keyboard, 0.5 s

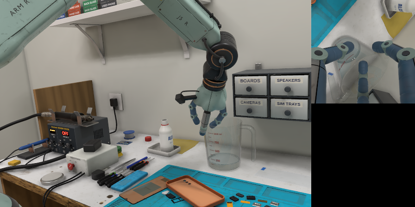R 127 223 795, -13 86 49, 32 -43 84, 36, tips 0 -26 147, 22 13 147, -23 13 147. Camera 1147, -2 18 98, 100 9 0

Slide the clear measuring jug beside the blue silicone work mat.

> a3 f16 w9
